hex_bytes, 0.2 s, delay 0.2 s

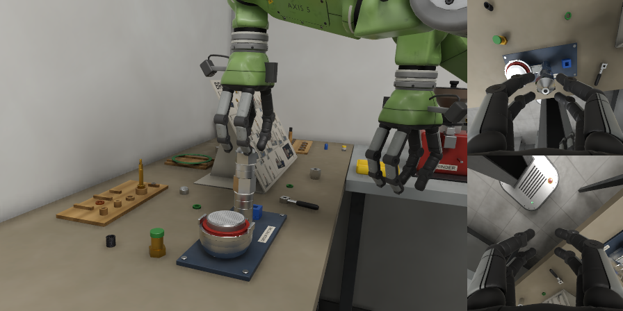R 282 166 578, 0 100 0, -92 0 -40, 31, tips 18 -23 146, 18 24 147, -18 24 147, -18 -24 147. L 23 118 609, -1 100 -1, 51 1 86, 33, tips 19 25 147, 18 -24 147, -18 -24 147, -18 25 147. Base. Camera 287, 1 22 97, 100 -3 0

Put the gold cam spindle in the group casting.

800800800800800800C068008008008008008008008008008008008009446877E9800806747BC9800800800800800800800800800800800800800800800
